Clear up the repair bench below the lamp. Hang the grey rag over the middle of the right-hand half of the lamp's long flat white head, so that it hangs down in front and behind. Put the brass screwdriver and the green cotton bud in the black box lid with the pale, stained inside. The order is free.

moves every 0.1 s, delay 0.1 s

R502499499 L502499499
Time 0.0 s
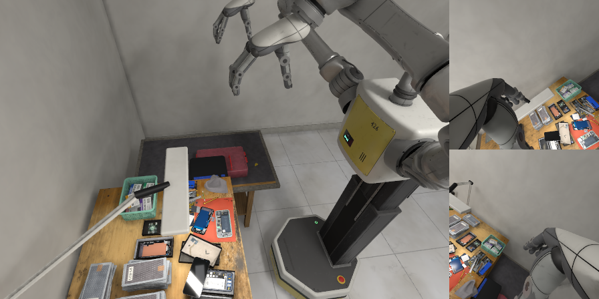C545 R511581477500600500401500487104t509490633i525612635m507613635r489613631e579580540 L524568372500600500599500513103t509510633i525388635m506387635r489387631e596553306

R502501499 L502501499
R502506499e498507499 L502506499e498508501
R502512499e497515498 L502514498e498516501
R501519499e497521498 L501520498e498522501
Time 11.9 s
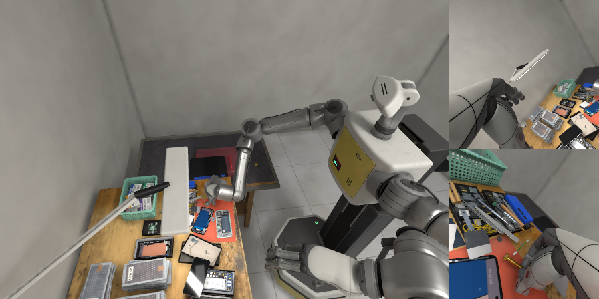C545 R484780431500600500450500587000t518542622i519560623m507548569r489545561e538694480 L544645298465593514587538468103t509510633i525388635m506387635r489387631e667630265

Rt500507498m500501499
R501499501t500507497
R501495501t500507497
R501490501t500507497
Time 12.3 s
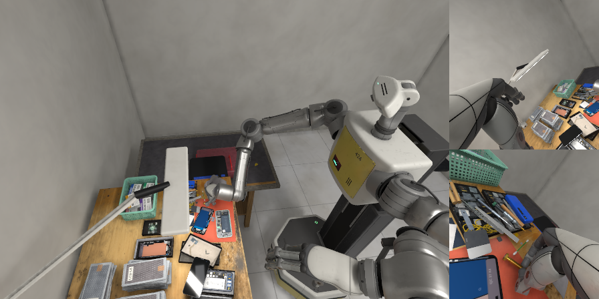C545 R484780431500600500450500587000t518542622i519560623m507549568r489546560e538694480 L544645298465593514587538468103t509510633i525388635m506387635r489387631e667630265

R500482500500498500500t500507497
R500475498500496500500t500507497
R500462495500492500500t500507497
R499454491500488500500t500507497e493470509
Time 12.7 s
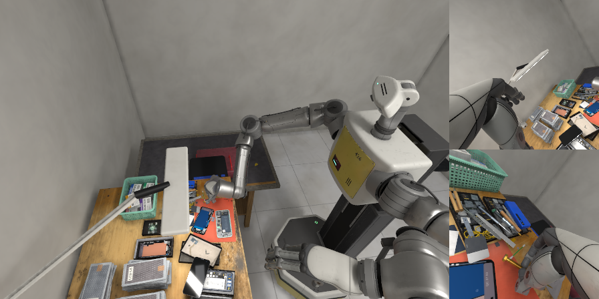C545 R484772430500600500447500585000t518542622i519560623m507549568r489546560e537690482 L544645298465593514587538468103t509510633i525388635m506387635r489387631e667630265

R499457486500484499500t500507497e493470505
R498466482500482499500t500507497e494477499
R498481478500482500500t500507497e497486497
R497491475499481500500t499507497e497494491
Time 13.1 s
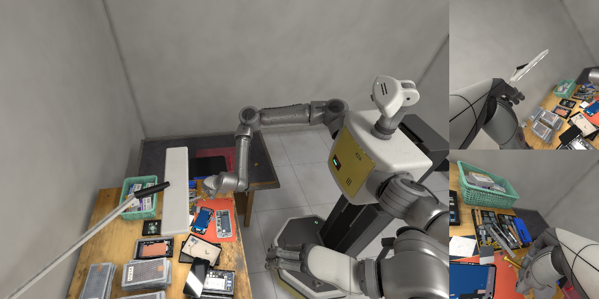C545 R483756424500600500429500570000t518542622i519560623m507549568r489546560e535679485 L544645298465593514587538468103t509510633i525388635m506387635r489387631e667630265

R498498474499481500500t499507497e498497490
R497498475499481500500t499507497e498497490
R498499475499481500500t499507497e498498490
R498500475500481500500t499507497e499498491
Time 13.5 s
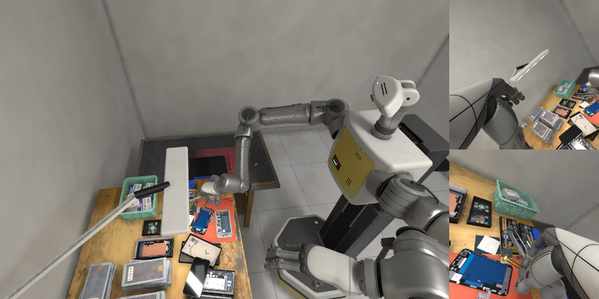C545 R482755413501600500413501549000t518542622i519560623m507549568r489546560e534677481 L544645298465593514587538468103t509510633i525388635m506387635r489387631e667630265

R498499475499481501500t499507497
R498499475499481501500t499507497
R498499475499481500500t499507497
R498499475499481500500t499507497
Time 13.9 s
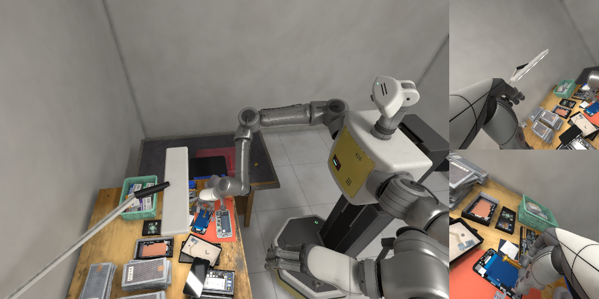C545 R481756402500600500403500524000t518542622i519560623m507549568r489546560e533676478 L544645298465593514587538468103t509510633i525388635m506387635r489387631e667630265

R497499474499481500500t499507497
R497499475499481501500t499507497e499497489
R498499475499481500500t499507497
R498499475499481500500t499507497
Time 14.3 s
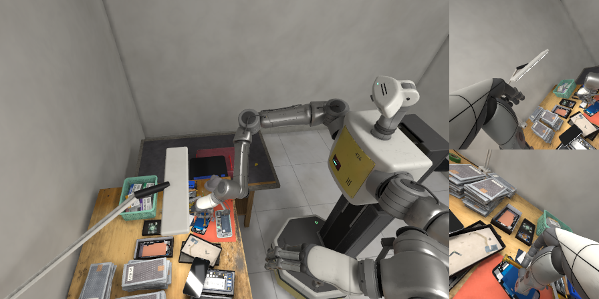C545 R480756391500600500400500496000t518542622i519560623m507549568r489546560e533675473 L544645298465593513587538468103t509510633i525388635m506387635r489387631e667630265

R498499475499481500500t499507497
R498498475499481501500t499507497
R497498475499481501500t499507497
R497499475499481500500t499507497
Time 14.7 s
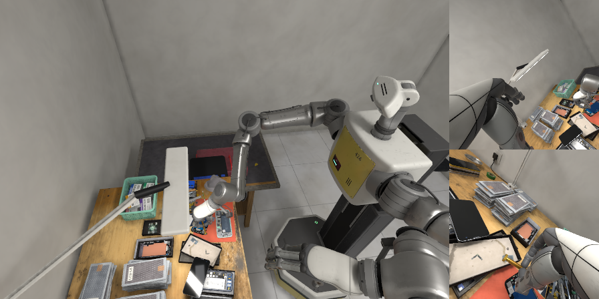C545 R478756380500600500405500470000t518542622i519560623m507549568r489546560e533675469 L544645298465593513587538468103t509510633i525388635m506387635r489387631e667630265

R498502474499481500500t499507497e500498477
R498504474500481500500t499507497
R498508473500482500500t499507497
R498511475499483500500t499507497
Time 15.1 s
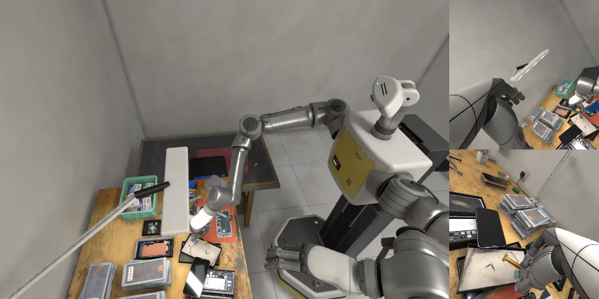C545 R477757369501600501417501445000t518542622i519560623m507549568r489546560e533674460 L544645298465593513587538468103t509510633i525388635m506387635r489387631e667630265

R498511480499487501500t499507497
R499508487499491501500t499507497
R500504494t499507497
Rt499507497
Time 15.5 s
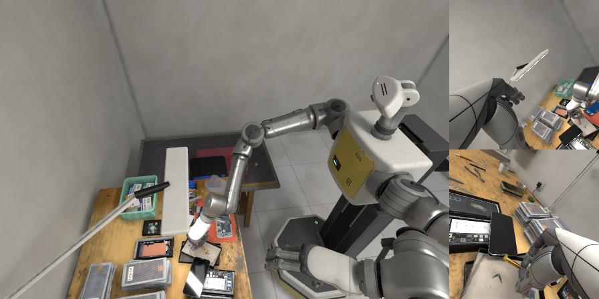C545 R476762361501600500427501431000t518542622i519560623m507549568r489546560e535676451 L544645298465593513587538468103t509510633i525388635m506387635r489387631e667630265

Rt499507497
Rt499507497
R502500502t499507497
R503506502t499507497
R505514503t499507497
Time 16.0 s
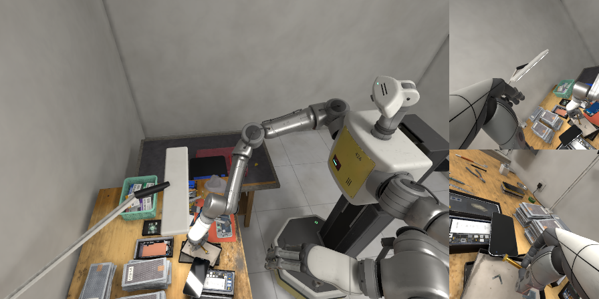C545 R476762361500600500427500432000t518542622i519560623m507549568r489546560e535677451 L544645298465593514587538468103t509510633i525388635m506387635r489387631e667630265

R505520503500499500500t499507497
R505523502t499507497
R503519502t499507497
R502513502t499507497e504510493
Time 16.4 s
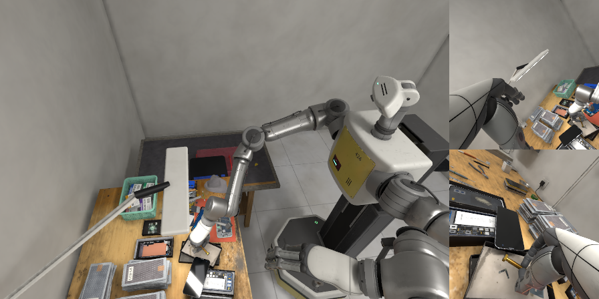C545 R477769362501600500428501431000t518542622i519560623m507549568r489546560e536683450 L544645298465593513587538468103t509510633i525388635m506387635r489387631e667630265

R501505501t498507497e503504495
Rt498507497e502502496
Rt498507497
Rt498507497
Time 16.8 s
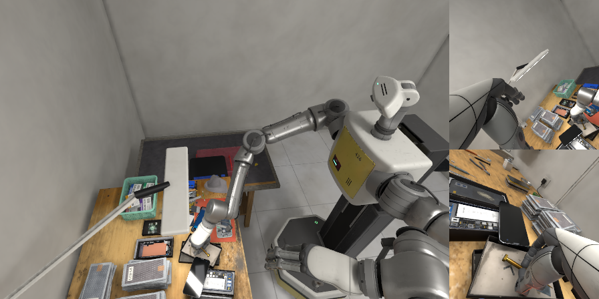C545 R478773362501600500428500431000t518542622i519560623m507549568r489546560e537685449 L544645298465593514587538468103t509510633i525388635m506387635r489387631e667630265

R501499502t499505498i501495498
Rt499502499i500498499
Rt500499500i500501500
hold
Rt500499500i500501500
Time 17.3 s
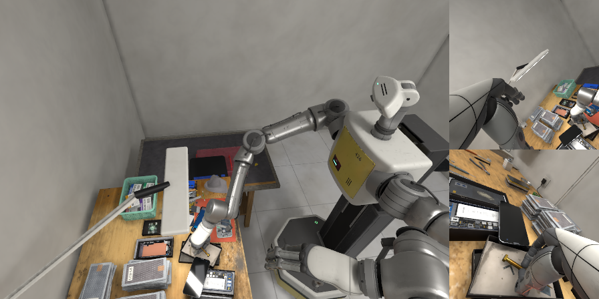C545 R478773362501600500428500431000t518541622i519561623m507549568r489546560e537685449 L544645298465593514587538468103t509510633i525388635m506387635r489387631e667630265

Rt499497500i499503500m500499504r500499503
Rt499495500i499504500m500498507r500499506
Rm500498508
Rm500497505r500499506
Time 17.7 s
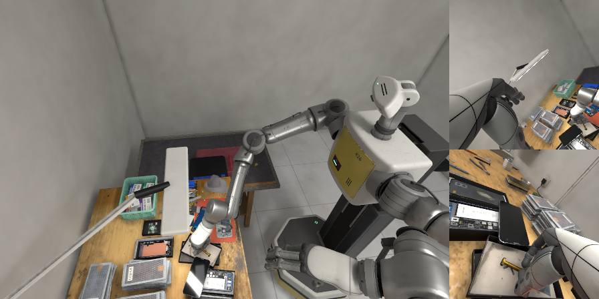C545 R478773362501600500428500431000t518539622i519563623m507547571r489545563e537685449 L544645298465593514587538468103t509510633i525388635m506387635r489387631e667630265

Rm500499503r501498504
R502497501m500500502
R502489501t500499501
R501479502t500498500i500501500r500500501
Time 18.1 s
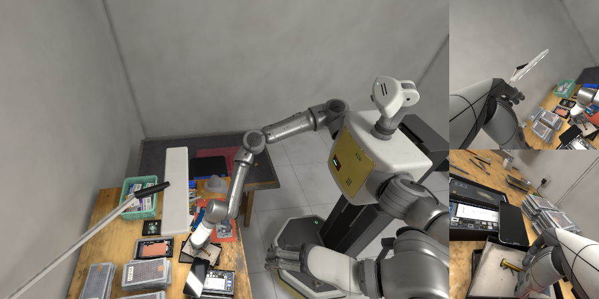C545 R478773362501600500428501431002t517537622i518565623m507545577r489544569e537685449 L544645298465593514587538468103t509510633i525388635m506387635r489387631e667630265

R500468504500501501500t500499500m500501502e493477507
R498462509500503501500r500500501e492473512
R497464522500506500500m500501502r500500501e492474524
R496470538500509499500m500501502e493479537
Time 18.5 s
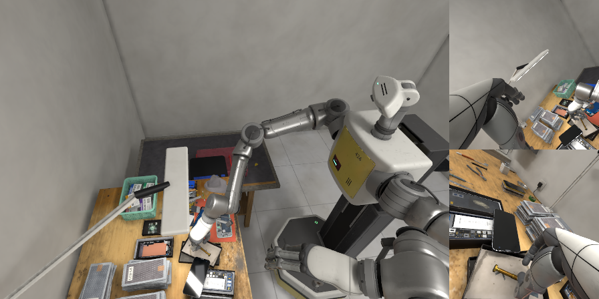C545 R477762363499600500426500432005t517535622i518566624m507546578r489544570e535677454 L544645298465593514587538468103t509510633i525388635m506387635r489387631e667630265

R496481551500510499500e495486545
R497492557500510500500e499492548
R499500560500510500500e502499549
R499500560500510500500e504499547
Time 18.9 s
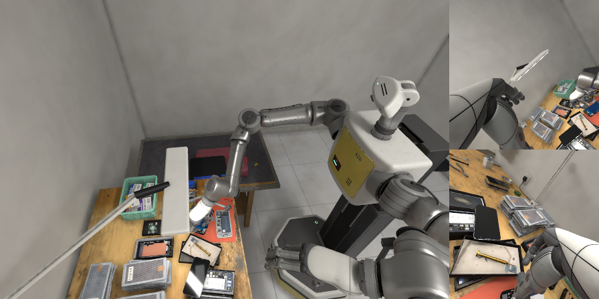C545 R475754381499600500418499443005t517535622i518566624m507547580r489544571e532671472 L544645298465593514587538468103t509510633i525388635m506387635r489387631e667630265

R499501560500510499500e506499545
R498499560500510499500e508497543
R499500560500510499500e510497542
R498499560500510500500e511496539
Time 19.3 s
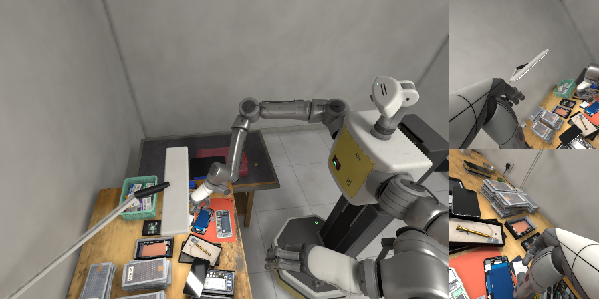C545 R474754405499600500411499455005t517535622i518566624m507547580r489544571e535670492 L544645298465593514587538468103t509510633i525388635m506387635r489387631e667630265

R499503560500510500500
R498505558500510500500
R499514554500509499500
R499521546501507499500e512510521
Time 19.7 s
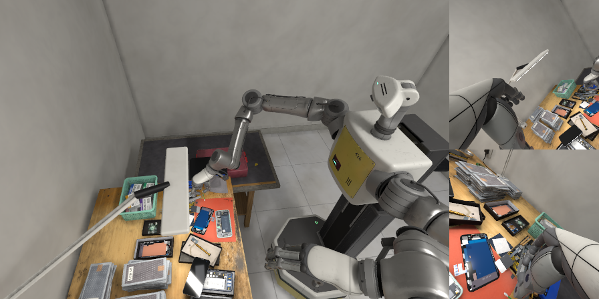C545 R473755429499600499405499468005t517535622i518566624m507547580r489544571e541670509 L544645298465593514587538468103t509510633i525388635m506387635r489387631e667630265

R499522534501505500500e508511512 L501499501
R500517521500504500500
R501510511
hold
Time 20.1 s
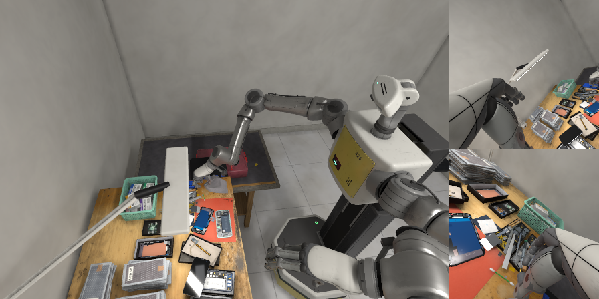C545 R473763444500600500403500476005t517535622i518566624m507547580r489544571e545674516 L544645298465593513587538468103t509510633i525388635m506387635r489387631e667630265

hold
hold
R500508501
R499519501
R499529501
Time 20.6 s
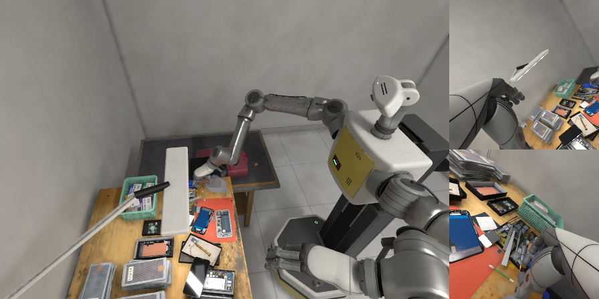C545 R472765445500600500403500477005t517535622i518566624m507547580r489544571e545675516 L544645298465593514587538468103t509510633i525388635m506387635r489387631e667630265

R499531501501500501500
R501527501e500519491
R501519501
R501509501
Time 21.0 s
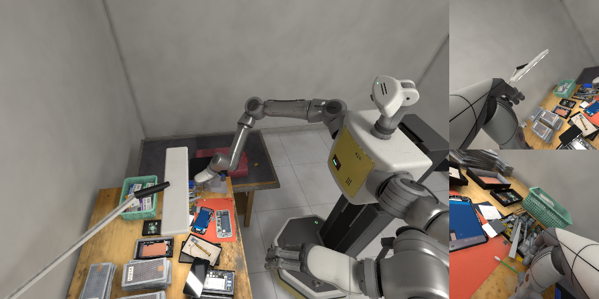C545 R472777445500600501403500477005t517535622i518566624m507547580r489544571e545684513 L544645298465593513587538468103t509510633i525388635m506387635r489387631e667630265

R501503501
hold
hold
hold
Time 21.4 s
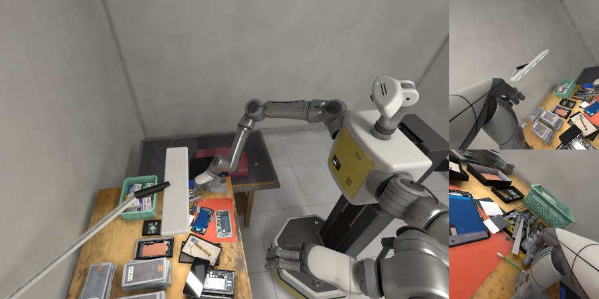C545 R472780445499600501403500477005t517535622i519566624m507547580r489544571e545686512 L544645298465593513587538468103t509510633i525388635m506387635r489387631e667630265

R501500500
Rt500501500i500499500
R501500501t501504500i501495500
R501500501
Rt500504500i500495500
Rt501504500i500495500
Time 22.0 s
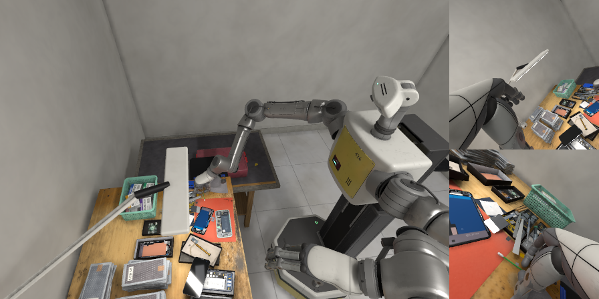C545 R472780445499600501403500477000t518539622i519562624m507547580r489544571e545686512 L544645298465593514587538468103t509510633i525388635m506387635r489387631e667630265

Rt501504500
Rt501504500i501495500
R501500501t501504501i501495500
Rt501504500
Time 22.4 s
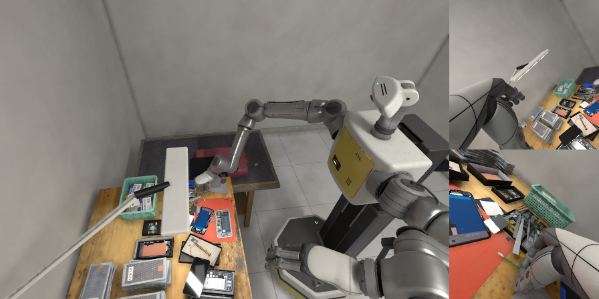C545 R472780445499600501403500477000t518543622i520557624m507547580r489544571e545686512 L544645298465593514587538468103t509510633i525388635m506387635r489387631e667630265

Rt501505500i500499500
R501501501t501504499
Rt500504498i500496498m500500499
Rt501506497i501494497m500500496r500500497
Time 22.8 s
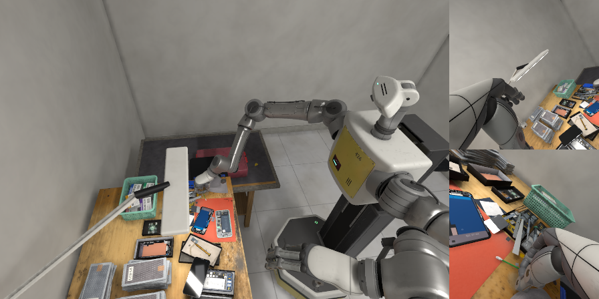C545 R472780445499600501403499477000t519544623i520557624m507547580r489544571e545686512 L544645298465593514587538468103t509510633i525388635m506387635r489387631e667630265

R501499501t501506497
R501495501t500506498m500500496r500500497
R501491501t500505498m500500497r500500497
R501483500t500504498i500496498m500500497r500500497
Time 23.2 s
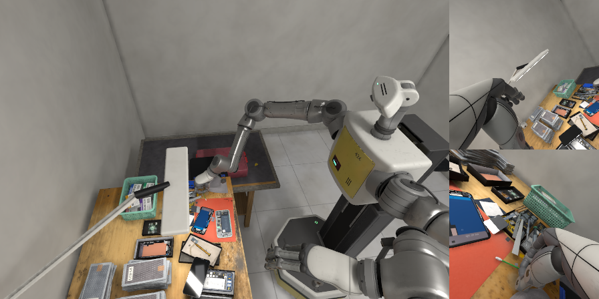C545 R472779445499600501403500477000t519545623i520556624m507547576r489544568e545686512 L544645298465593514587538468103t509510633i525388635m506387635r489387631e667630265

R500475498500499500500m500500497r500501497
R500463494500497500500m500500499
R500456489500496500500r500501500e493466500
R500456477500494500500
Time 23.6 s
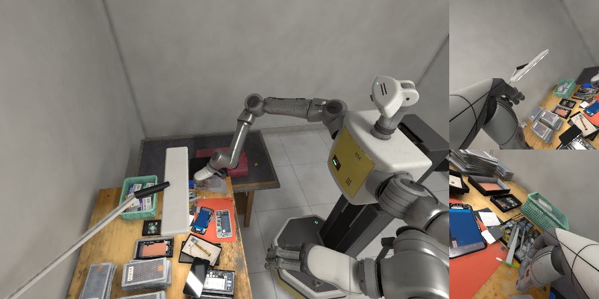C545 R472768443499600500403499474000t519545623i520555624m507547573r489545564e545679514 L544645298465593513587538468103t509510633i525388635m506387635r489387631e667630265

R499464465500492499500
R499479453500491499500
R499491448500491500500e484496463
R499498446500491500500e485501459
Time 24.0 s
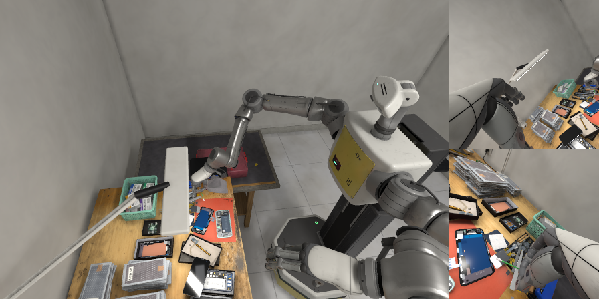C545 R471756428500600500407500464000t519545623i520555624m507547573r489545565e540669508 L544645298465593513587538468103t509510633i525388635m506387635r489387631e667631265

R499498445499490500500t500504498e487502458
R499499445499490500500t500504498m500500499r500500499e488503455
R500499446500490500500t500505498i501496498e489503452
R500498446500490500500t500506498m500500498r500500498e492503452
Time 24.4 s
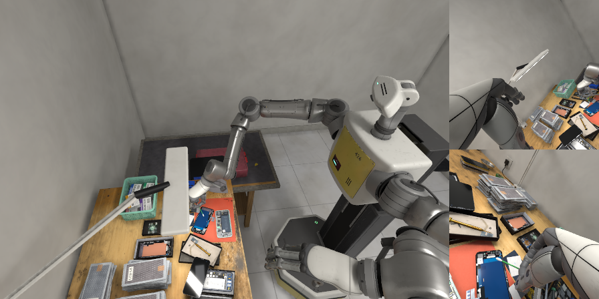C545 R471756405500600500413500451000t519545623i520555624m507547573r489545565e534669491 L544645298465593513587538468103t509510633i525388635m506387635r489387631e667630265

R499498445499490501500t500506498i501495498r500501498e494504450
R499499445499491501500t500506498m500501498e497502447
R500502447499491500500t500505497
R499506450500491500500
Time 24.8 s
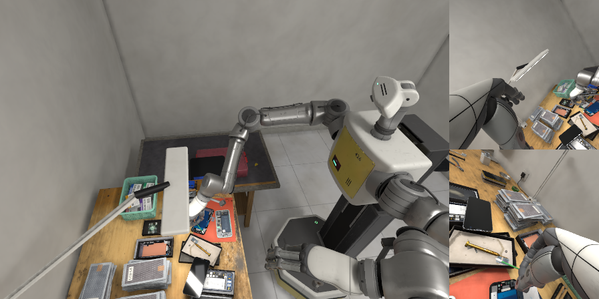C545 R470756382501600500420501440000t519545623i520555624m507548571r489546563e532670471 L544645298465593513587538468103t509510633i525388635m506387635r489387631e667631265

R499512456500492501500
R500513466499494501500
R501511479499497501500
R501506492
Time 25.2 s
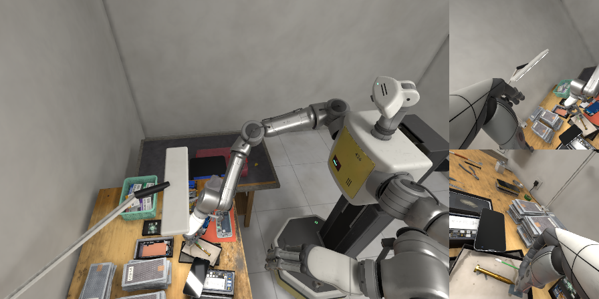C545 R470761365501600500427501432000t519544623i520555624m507548570r489546562e534674451 L544645298465593514587538468103t509510633i525388635m506387635r489387631e667630265

R501502499500499501500
hold
hold
R500506502500501500500
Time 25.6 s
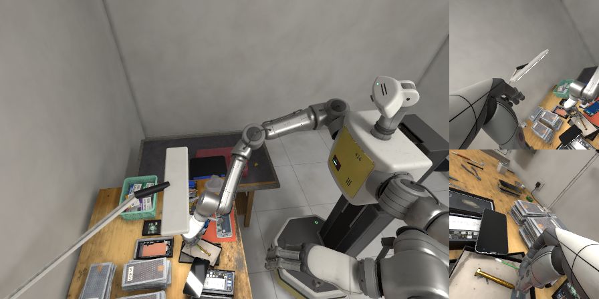C545 R469762364500600500428500431000t519544623i520555624m507548570r489546562e535676448 L544645298465593513587538468103t509510633i525388635m506387635r489387631e667630265

R499514502
R499521501
R500521501
R501518502t500506498m500500499r500500499
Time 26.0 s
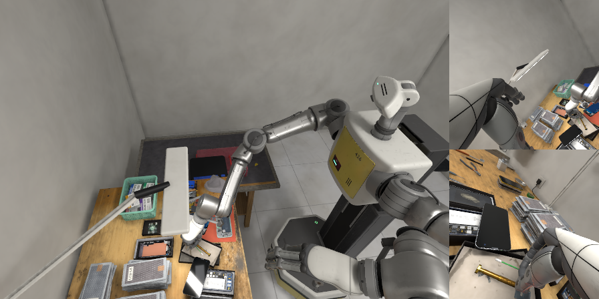C545 R469768364501600500427501431000t519544623i520555624m507548570r489546562e537680445 L544645298465593513587538468103t509510633i525388635m506387635r489387631e667630265

R501512501t500506498e506510489
R502506501t500506498
Rt500506497
R502499502t500505498i500498499m500500501r500500501
